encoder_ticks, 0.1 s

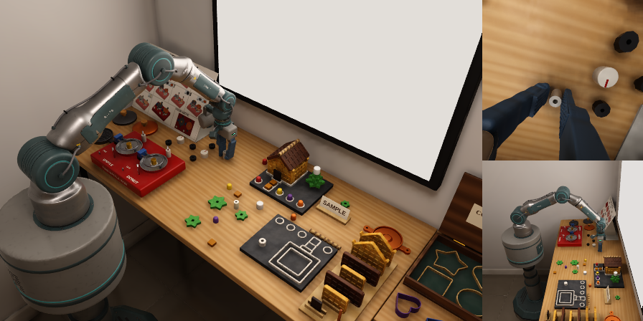R joints -4 60 76 0 44 2, 688 41 17, -1 0 -100, -2 100 0, 24. Torso joints 271. Base. Camera -216 -1058 1139, 52 57 -63, 74 -67 0
2007,2735,2917,2046,2546,2075,24,271,0,0,2048

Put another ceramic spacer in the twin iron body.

2006,2735,2916,2046,2547,2075,8,271,0,0,2048
